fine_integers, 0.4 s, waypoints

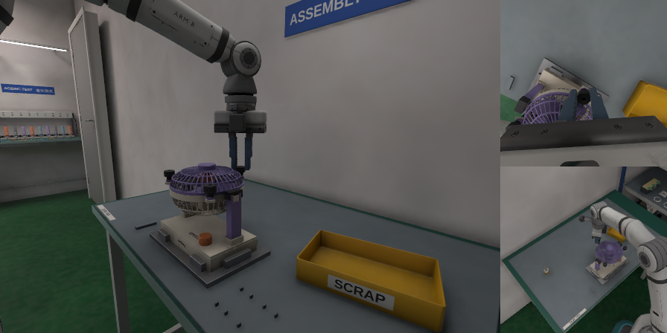R 558 -276 170, 0 -1 -100, 39 -92 0, 20. Base. Camera 98 -593 275, 83 53 -19, 54 -84 1
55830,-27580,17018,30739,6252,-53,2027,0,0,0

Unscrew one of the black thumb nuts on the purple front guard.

55720,-28110,17047,30124,-8988,-96,3527,0,0,0
